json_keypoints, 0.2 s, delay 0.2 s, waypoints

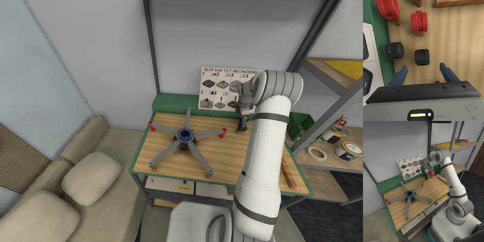R 672 -143 138, 0 -21 -98, -100 -2 1, 85. Base. Camera 5 160 737, 71 10 -70, 14 -99 0
{"arm": {"points": [672.0, -118.0, 255.7, 724.0, -141.7, 137.8, 619.1, -144.1, 138.7]}, "base": [0.0, 0.0, 0.000]}

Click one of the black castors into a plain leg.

{"arm": {"points": [673.2, -120.3, 245.7, 725.6, -146.4, 128.6, 620.7, -147.0, 128.7]}, "base": [0.4, 0.0, 0.000]}
